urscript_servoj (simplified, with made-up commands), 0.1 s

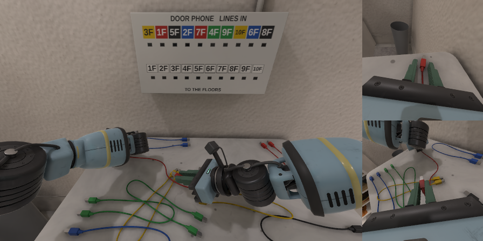R joints 140 31 -125 115 7 -17 -85, 545 13 824, 44 75 -49, 86 -51 -1, 12. L joints 121 16 -117 55 48 -91 -60, 717 338 755, 31 81 -50, 94 -35 0, 28. Torso joints 281. Base. Head 2 31. Camera 242 3 1205, 86 3 -51, 3 -100 0
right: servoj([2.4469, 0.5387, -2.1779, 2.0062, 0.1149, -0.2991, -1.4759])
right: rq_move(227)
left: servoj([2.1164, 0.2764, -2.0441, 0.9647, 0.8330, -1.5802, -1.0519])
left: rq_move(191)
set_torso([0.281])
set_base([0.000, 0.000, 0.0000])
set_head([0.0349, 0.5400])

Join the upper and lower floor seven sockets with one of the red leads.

right: rq_move(255)
left: servoj([2.1109, 0.2733, -2.0441, 0.9522, 0.8316, -1.5730, -1.0550])
